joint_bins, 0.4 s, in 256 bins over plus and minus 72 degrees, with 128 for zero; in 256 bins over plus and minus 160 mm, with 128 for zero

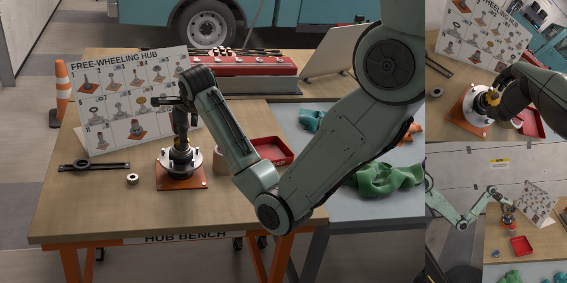R joints 1 14 112 -19 -94 26, 626 -61 143, 0 0 -100, 82 -57 0, 54, tips 19 20 148, 31 93 149, 8 93 150, -13 49 80. Torso joints 691. Camera -103 557 774, 58 -59 -56, -68 -73 7

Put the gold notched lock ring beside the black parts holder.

128 127 126 128 130 130 87 128 131 128 128 124 128 128 123 128 128 128 128 128
